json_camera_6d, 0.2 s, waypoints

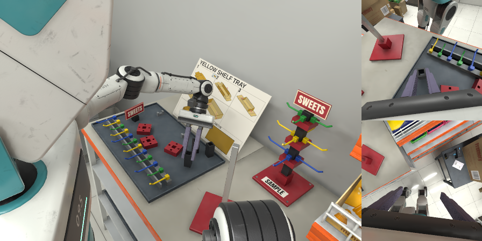R 54 316 400, -4 81 58, -1 58 -81, 128. L 29 133 1021, -20 98 3, -95 -20 22, 25. Base. Camera 763, 4 -81 -58
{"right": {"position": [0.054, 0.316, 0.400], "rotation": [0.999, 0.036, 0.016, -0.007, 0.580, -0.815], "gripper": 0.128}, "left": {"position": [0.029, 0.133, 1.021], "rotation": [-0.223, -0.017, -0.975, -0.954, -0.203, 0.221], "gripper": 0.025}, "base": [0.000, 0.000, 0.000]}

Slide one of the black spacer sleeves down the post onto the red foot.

{"right": {"position": [0.053, 0.316, 0.400], "rotation": [0.999, 0.035, 0.021, -0.003, 0.579, -0.816], "gripper": 0.128}, "left": {"position": [0.053, 0.089, 0.928], "rotation": [0.063, 0.010, -0.998, -0.998, -0.007, -0.063], "gripper": 0.000}, "base": [0.000, 0.000, 0.000]}
